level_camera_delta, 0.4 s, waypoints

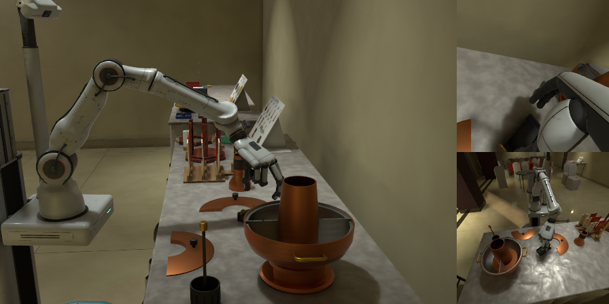R 112 567 1525, 2 100 4, 80 1 -59, 100, tips 22 5 177, 34 127 178, 9 127 178, -14 57 94, -30 55 85. Base. Camera 688, 0 27 96, 100 1 0

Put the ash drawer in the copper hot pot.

R487506501512548488499t500500500i500500500m500500500r500500500l500500500 B500500500
